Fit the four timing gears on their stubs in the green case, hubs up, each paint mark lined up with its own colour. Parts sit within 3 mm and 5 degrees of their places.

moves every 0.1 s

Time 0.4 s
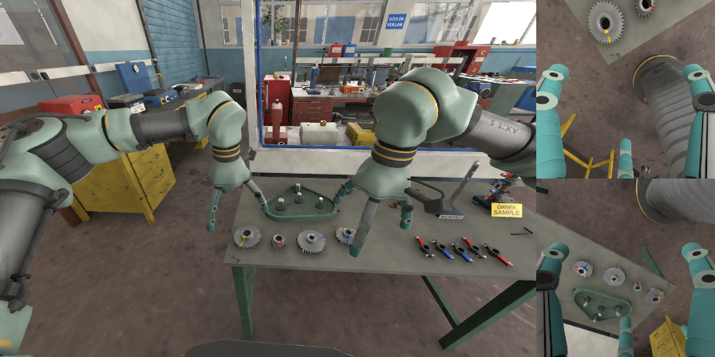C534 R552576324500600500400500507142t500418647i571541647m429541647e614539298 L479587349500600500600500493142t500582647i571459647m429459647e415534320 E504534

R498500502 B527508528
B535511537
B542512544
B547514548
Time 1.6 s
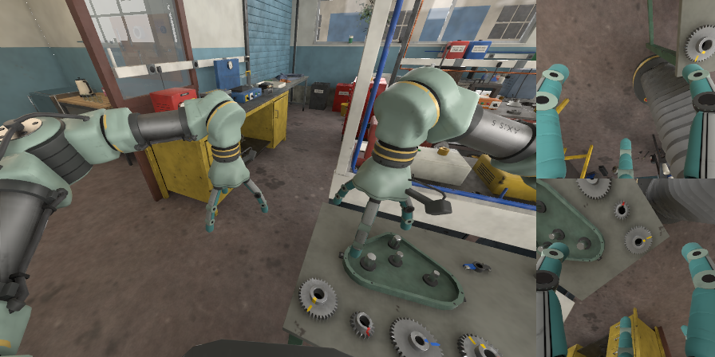C534 R552576323500600499400500507142t500418647i571541647m429541647e615538294 L479588347500600500600500493142t500582647i571459647m429459647e416534317 E504534

B515504515
hold
hold
hold
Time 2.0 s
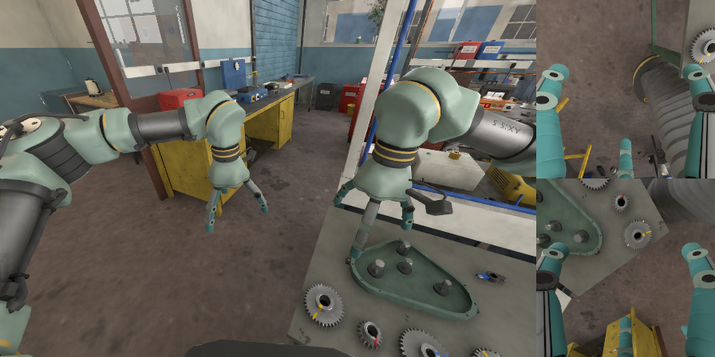C534 R552576323500600500400500507142t500418647i571541647m429541647e614538297 L479587347500600500600500493142t500582647i571459647m429459647e414534318 E504534

hold
hold
hold
hold
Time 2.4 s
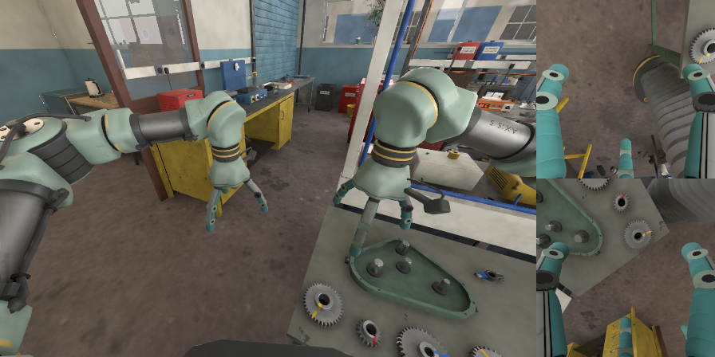C534 R552576324500600500400500507142t500418647i571541647m429541647e614538297 L479588348500600500600500494142t500582647i571459647m429459647e415534319 E504534

hold
hold
hold
hold
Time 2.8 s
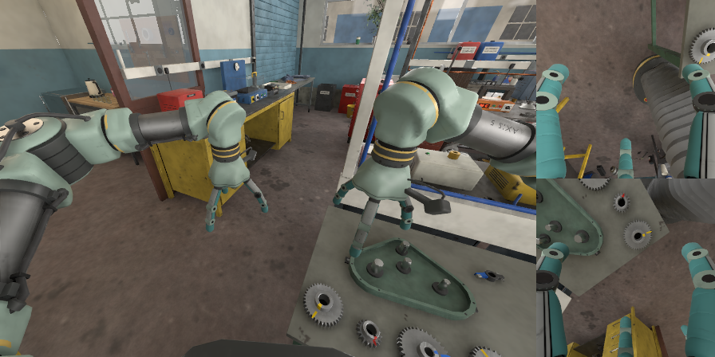C534 R552576323500600500400500507142t500418647i571541647m429541647e614538298 L479588348500600500600500493142t500582647i571459647m429459647e415534319 E504534

hold
hold
E488504
E463513
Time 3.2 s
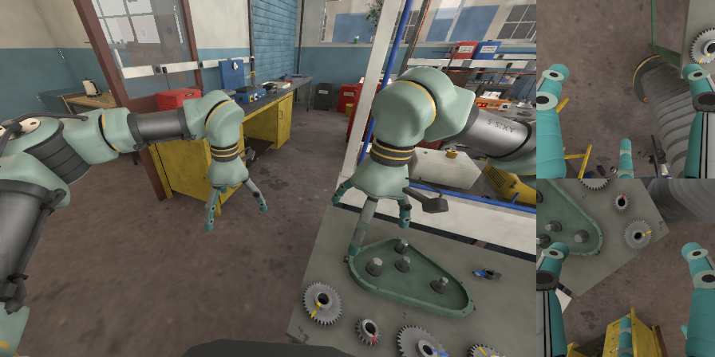C534 R550576325500600500400500505142t500418647i571541647m429541647e612538300 L476588348500600500600500495142t500582647i571459647m429459647e413534317 E503534

E428525
E395536
E375543
E372545
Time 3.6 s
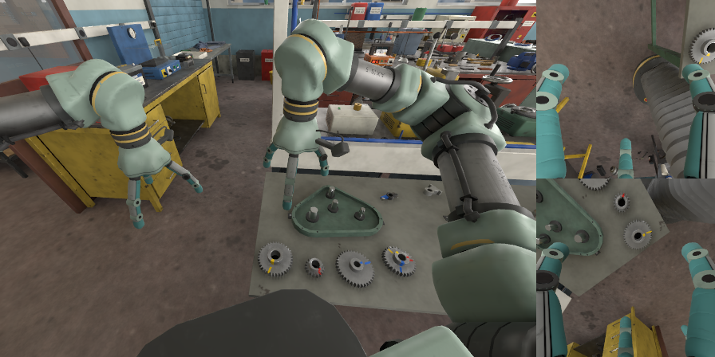C542 R508573338500600500407500464142t500418647i571541647m429541647e575535340 L431585329500600500593500536142t500582647i571459647m429459647e385531276 E479542

E388539
E419529
hold
hold
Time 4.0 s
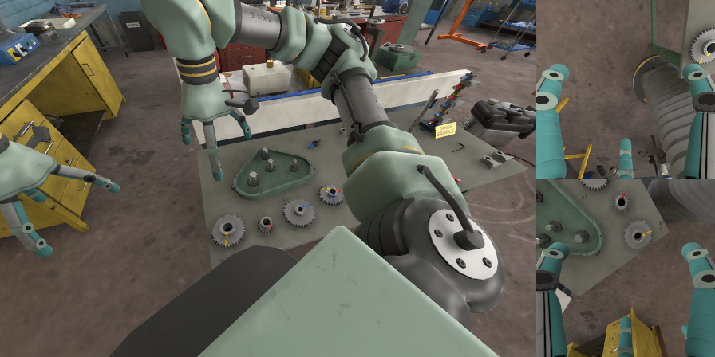C549 R473571335500600500424500435142t500418647i571541647m429541647e535533359 L403582302500600500576500565142t500582647i571459647m429459647e377529236 E460549

hold
hold
hold
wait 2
R505505498t500508500i493496500m507496500
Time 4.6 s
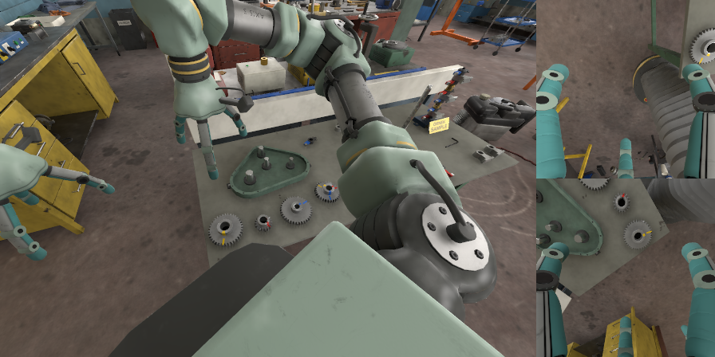C550 R471571335500600500425500434142t500419647i570541647m430541647e533533360 L402582301500600500575500566142t500582647i571459647m429459647e377529235 E459550

R510512497500499500500t500512500i490494500m510494500
R519525495500497500500t500511500i491495500m509495500
R526535493500496500500t500508499i491495499m509495499
R531546492500494500500t500506500i491495500m509495500
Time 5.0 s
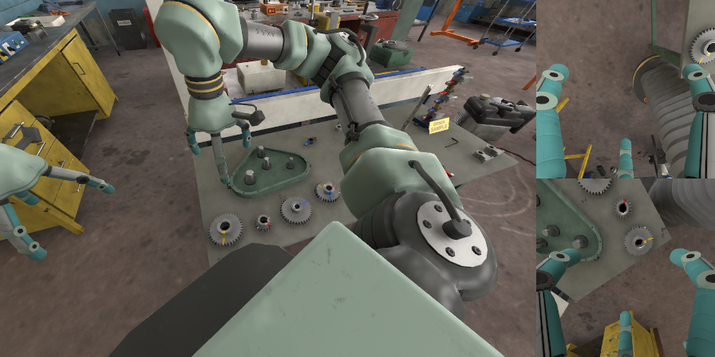C550 R477579334500600500426500432116t500433647i557533647m443533647e537538361 L402582301500600500575500566142t500582647i571459647m429459647e377529235 E459550

R534552491500494500500t500505500i491495500m509495500
R535556491500493500500t500506500i490494500m510494500
R534558491500493500500t500507500i490494500m510494500
R532560492500493500500t500508500i490494500m510494500
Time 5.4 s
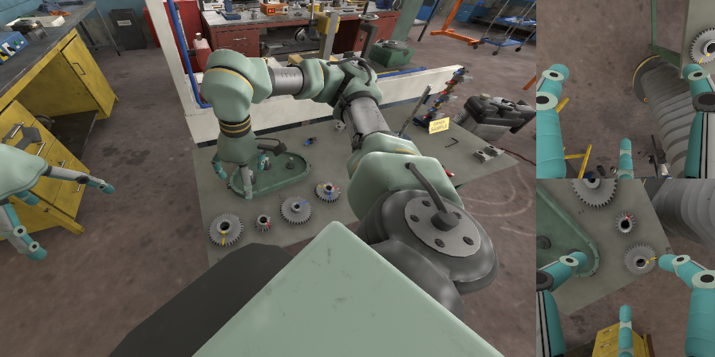C550 R487597331500600500432500427093t500441647i545526647m455526647e548550361 L402582301500600500575500566142t500582647i571459647m429459647e377529235 E459550

R529561492500493500500t500508500i490494500m510494500
R526562493500493500500t500508500i490494500m510494500
R523562494500493500500t500508500i490494500m510494500
R519561495500494500500t500508500i491495500m509495500
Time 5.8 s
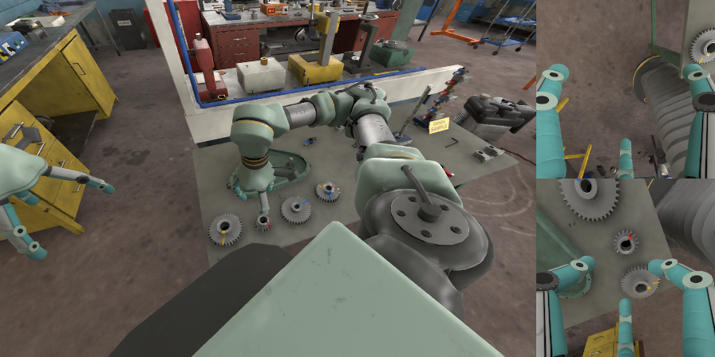C550 R495617330500600500437500422068t500451647i533519647m467519647e557562360 L401582301500600500575500566142t500582647i571459647m429459647e377529235 E459550

R514557496500494500500t500511500i495497500m505497500
R509547496t500512500i496498500m504498500
R505535497500497500500t500508500i499499500m501499500
R502520498t500505498i491495497m509495497
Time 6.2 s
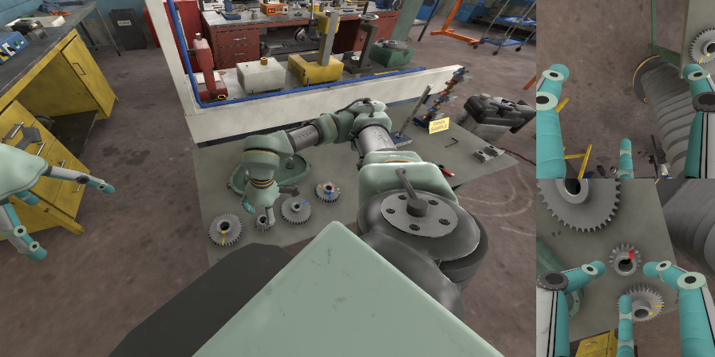C550 R498632329500600499441500419053t500463647i529516647m471516647e562570357 L401582301500600500575500566142t500582647i571459647m429459647e377529235 E459550

Rt500503500i499500500m501500500
R500502499t500506499i494497498m506497498
Rt500512497i488493495m512493495
Rt500500501i503502501m497502501
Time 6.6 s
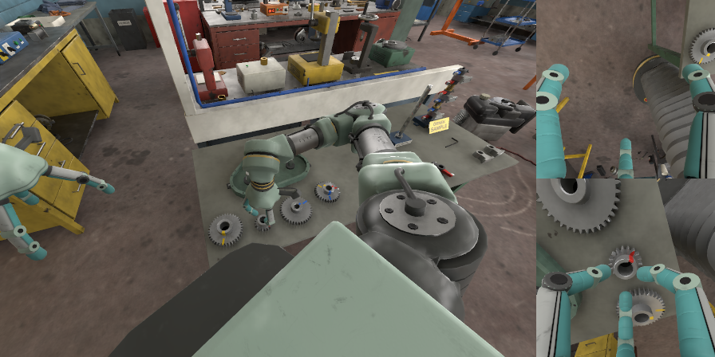C550 R498634329500600499441500419031t500473644i519511643m481511643e563572357 L401582301500600500575500566142t500582647i571459647m429459647e377529235 E459550

hold
hold
Rt500498500
R500498498
R500497498
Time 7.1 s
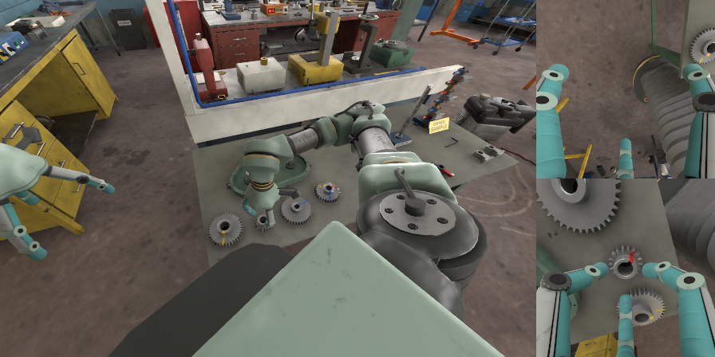C550 R498634329500600499441500419049t500467647i528516647m472516647e563572357 L401582301500600500575500566142t500582647i571459647m429459647e377529235 E459550

hold
hold
hold
hold
R500504499t500502500i497498499m503498499
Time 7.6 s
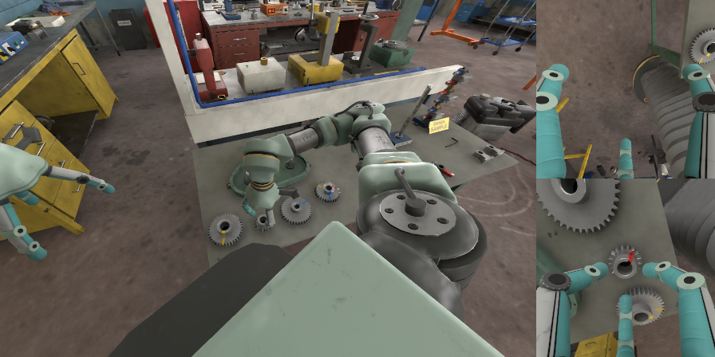C550 R498633329500600499441500419049t500467646i528516647m472516647e562571357 L401582301500600500575500566142t500582647i571459647m429459647e377529235 E459550

R499510499t500505499i493495498m507496498
R499519500t500502499i498498499m502498499
R499524500t500500501i502501501m498501501
R500524499t500498501
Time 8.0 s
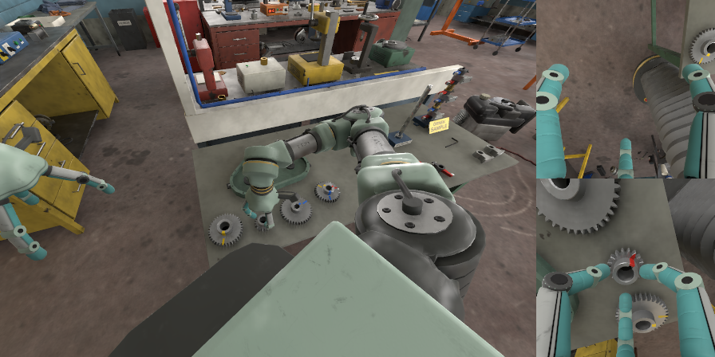C550 R498639329500600499441500419044t500469647i526515646m474515646e562574356 L401582301500600500575500566142t500582647i571459647m429459647e377529235 E459550

R501520499
R501513499
hold
hold
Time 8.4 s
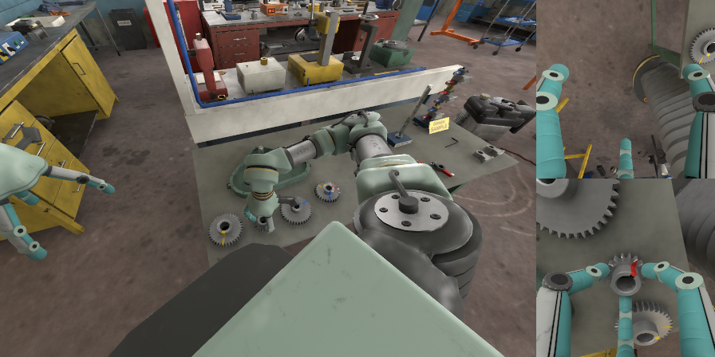C550 R498644329500600499441500419047t500468647i527515647m473516647e563577355 L401582301500600500575500566142t500582647i571459647m429459647e377529235 E459550

Rt500505500i496498500m504498500
Rt500511500i495497500m509495500
Rt500505500i495497500m505497500
Rt500506500i495497500m505497500
